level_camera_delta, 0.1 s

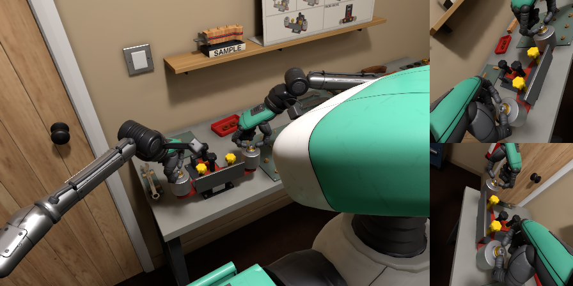R 80 493 601, 0 100 1, -100 0 3, 10, tips 17 29 107, 17 65 108, 7 43 74, -9 40 66, -21 39 59. L -123 494 506, 0 100 0, -17 0 -99, 10, tips 18 -29 106, 18 -65 107, 6 -43 74, -10 -40 66, -22 -39 60. Base. Camera 627, -3 62 79, 100 5 0

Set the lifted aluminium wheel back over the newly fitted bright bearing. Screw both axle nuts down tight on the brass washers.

R498500500500452500501t500500500i500500500m500500500r500500500l500500500 L500500499500451500501t500500500i500500500m500500500r500500499l500500499
